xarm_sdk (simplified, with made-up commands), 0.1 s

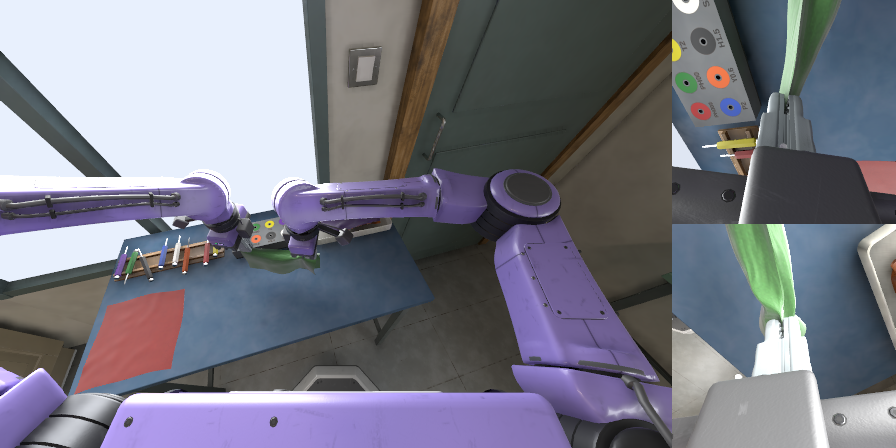R 415 65 162, 11 -2 -99, 99 -12 11, 2. L 436 234 161, 11 -1 -99, -99 13 -11, 2. Base. Head 0 52. Camera 125 2 652, 62 0 -79, 0 -100 0
right.set_servo_cartesian([415.3, 64.7, 161.9, 173.8, 0.2, 82.8])
right.set_gripper_position(17)
left.set_servo_cartesian([436.1, 234.2, 161.4, -173.7, 0.0, -97.3])
left.set_gripper_position(17)
base.move(0.0, 0.0, 0.0)
head.move(0.0, 52.0)

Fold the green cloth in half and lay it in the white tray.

right.set_servo_cartesian([441.3, 39.3, 165.3, 172.4, 0.0, 85.6])
right.set_gripper_position(12)
left.set_servo_cartesian([452.2, 208.9, 164.8, -172.2, 0.2, -94.5])
left.set_gripper_position(6)
head.move(-0.2, 52.1)
